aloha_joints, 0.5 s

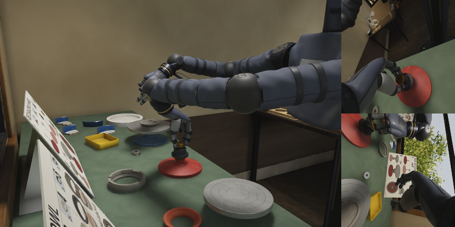R joints 52 68 -45 99 89 -45 -66, 620 -337 209, 65 -13 -75, 28 96 7, 44, tips 15 17 124, 24 76 125, 6 76 125, -10 41 65, -22 39 59. L joints 80 -4 -88 50 118 -86 -92, 500 -106 99, 0 1 -100, 80 60 1, 25, tips 14 -26 125, 24 -66 126, 7 -66 125, -10 -41 66, -21 -39 60. Torso joints 676. Base. Camera 644 800 434, -12 -96 -24, -99 12 0
[1.402, -0.072, -1.539, 0.866, 2.054, -1.502, -1.602, 0.26, 0.014, -0.026, 0.125, 0.024, -0.066, 0.126, 0.007, -0.066, 0.125, -0.010, -0.041, 0.066, -0.021, -0.039, 0.060, 0.915, 1.179, -0.792, 1.726, 1.555, -0.794, -1.151, 0.45, 0.015, 0.017, 0.124, 0.024, 0.076, 0.125, 0.006, 0.076, 0.125, -0.010, 0.041, 0.065, -0.022, 0.039, 0.059, 0.676, 0.000, 0.000, 0.000]

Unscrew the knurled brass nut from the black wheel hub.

[1.405, 0.125, -1.572, 1.208, 1.972, -1.126, -1.061, 0.08, 0.016, -0.042, 0.121, 0.023, -0.058, 0.124, 0.006, -0.060, 0.123, -0.010, -0.041, 0.063, -0.020, -0.039, 0.056, 0.914, 1.180, -0.791, 1.726, 1.556, -0.793, -1.152, 0.45, 0.015, 0.018, 0.124, 0.024, 0.077, 0.125, 0.006, 0.076, 0.125, -0.010, 0.041, 0.065, -0.021, 0.039, 0.059, 0.676, 0.000, 0.000, 0.000]
